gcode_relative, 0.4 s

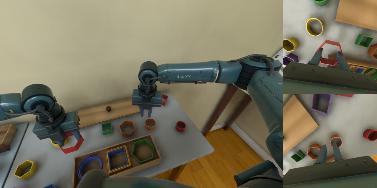R 434 -158 76, 0 2 -100, -39 -92 -2, 20. L 406 146 78, 0 0 -100, -2 -100 0, 47. Base. Camera 109 -27 502, 71 -24 -66, -32 -95 0

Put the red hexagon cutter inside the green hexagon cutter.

T1 G91 G1 X59.8 Y-71.1 Z0.3 A0.2 B0.1 C-10.5 S20.3
T2 G91 G1 X-34.0 Y-82.4 Z0.5 A0.0 B0.0 C0.0 S50.9
